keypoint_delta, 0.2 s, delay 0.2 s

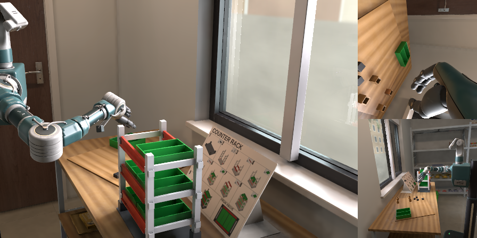R -191 523 1567, 60 65 47, -61 -1 79, 17, tips 15 30 124, 24 63 126, 7 62 125, -10 41 66, -21 39 60. Base. Camera 776, 1 30 95, 100 -2 0

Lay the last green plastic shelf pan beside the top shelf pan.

R482549609496500509493500506t500500500i500500500m500500500l500500500
